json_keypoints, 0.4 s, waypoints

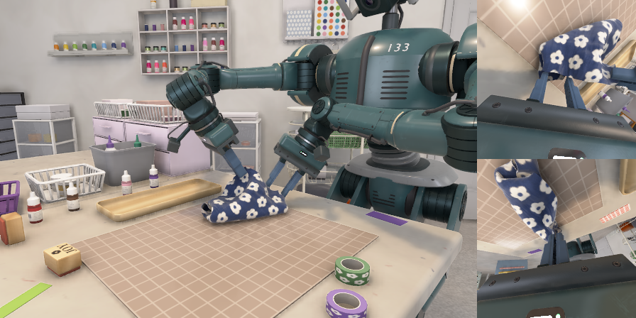R 413 -145 97, -52 20 -83, -35 -94 0, 3. L 331 -106 46, 36 -40 -84, 57 -62 54, 32. Base. Camera 889 360 271, -67 -71 -21, -73 68 -1
{"right": {"points": [474.9, -168.9, 197.2, 416.6, -134.7, 97.4, 408.7, -155.8, 97.4]}, "left": {"points": [287.8, -58.1, 147.3, 345.7, -122.4, 60.1, 315.6, -90.0, 32.0]}, "base": [0.0, 0.0, 0.000]}

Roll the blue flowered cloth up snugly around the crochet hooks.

{"right": {"points": [481.4, -166.6, 200.3, 420.5, -131.5, 102.4, 412.5, -152.8, 102.4]}, "left": {"points": [309.9, -83.6, 153.3, 348.5, -127.6, 45.8, 317.2, -93.7, 31.5]}, "base": [0.1, 0.1, 0.000]}
